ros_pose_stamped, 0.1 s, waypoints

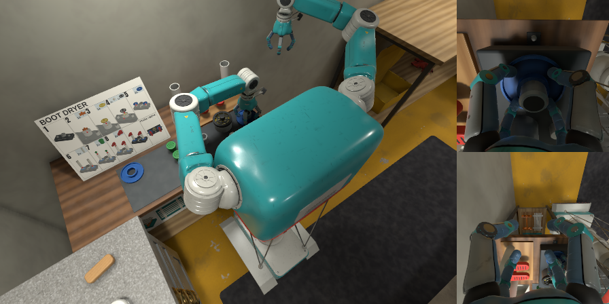R 494 -363 249, 0 0 -100, -69 72 0, 60, tips 0 -37 123, 37 0 123, 0 37 123, -37 0 123. L 381 -103 66, 0 0 -100, -71 -70 0, 62, tips 0 37 123, 40 0 123, 0 -37 123, -38 0 123. Base. Camera -196 328 914, 47 -25 -85, -55 -83 -6
right_pose: {position: {x: 0.4936, y: -0.3626, z: 0.2485}, orientation: {x: -0.374, y: 0.928, z: 0.003, w: 0.000}}
right_gripper: {position: 0.0602}
right_thumb: {thumb_x: 0.0000, thumb_y: -0.0369, thumb_z: 0.1230}
right_index: {index_x: 0.0366, index_y: 0.0000, index_z: 0.1230}
right_middle: {middle_x: 0.0000, middle_y: 0.0367, middle_z: 0.1230}
right_ring: {ring_x: -0.0369, ring_y: 0.0000, ring_z: 0.1229}
left_pose: {position: {x: 0.3814, y: -0.1030, z: 0.0663}, orientation: {x: -0.923, y: 0.385, z: 0.001, w: 0.002}}
left_gripper: {position: 0.0616}
left_thumb: {thumb_x: 0.0000, thumb_y: 0.0375, thumb_z: 0.1230}
left_index: {index_x: 0.0398, index_y: 0.0000, index_z: 0.1231}
left_middle: {middle_x: 0.0000, middle_y: -0.0375, middle_z: 0.1231}
left_ring: {ring_x: -0.0375, ring_y: 0.0000, ring_z: 0.1229}
base: {forward: 0.0000, left: 0.0000, turn_left: 0.000}

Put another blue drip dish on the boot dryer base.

right_pose: {position: {x: 0.4939, y: -0.3629, z: 0.2488}, orientation: {x: -0.374, y: 0.928, z: 0.002, w: 0.000}}
right_thumb: {thumb_x: 0.0000, thumb_y: -0.0366, thumb_z: 0.1235}
right_index: {index_x: 0.0367, index_y: 0.0000, index_z: 0.1231}
right_middle: {middle_x: 0.0000, middle_y: 0.0368, middle_z: 0.1232}
right_ring: {ring_x: -0.0371, ring_y: 0.0000, ring_z: 0.1232}
left_pose: {position: {x: 0.3822, y: -0.0944, z: 0.1225}, orientation: {x: -0.923, y: 0.384, z: -0.002, w: -0.005}}
left_gripper: {position: 0.0615}
left_thumb: {thumb_x: 0.0000, thumb_y: 0.0372, thumb_z: 0.1229}
left_index: {index_x: 0.0382, index_y: 0.0000, index_z: 0.1231}
left_middle: {middle_x: 0.0000, middle_y: -0.0377, middle_z: 0.1230}
left_ring: {ring_x: -0.0385, ring_y: 0.0000, ring_z: 0.1229}
base: {forward: 0.0002, left: -0.0001, turn_left: 0.001}
